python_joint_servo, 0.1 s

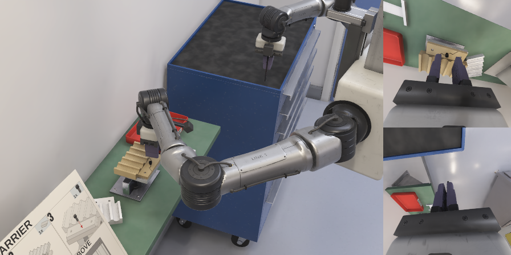R joints 95 48 -87 122 -83 94 -32, 430 -190 214, -1 1 -100, -96 -27 0, 4. L joints 80 60 -77 100 86 -94 -123, 521 365 155, 0 0 -100, -31 95 0, 26. Torso joints 358. Base. Camera -226 1374 1205, 41 -68 -61, -84 -54 3
right.servo_j([1.655, 0.846, -1.514, 2.130, -1.453, 1.638, -0.556])
right.gripper.move(0.004)
left.servo_j([1.392, 1.054, -1.351, 1.748, 1.496, -1.648, -2.144])
left.gripper.move(0.026)
torso.move(0.358)
base.move(0.000, 0.000, 0.000)

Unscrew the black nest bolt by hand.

right.gripper.move(0.000)
left.servo_j([1.384, 1.056, -1.352, 1.742, 1.491, -1.641, -2.264])
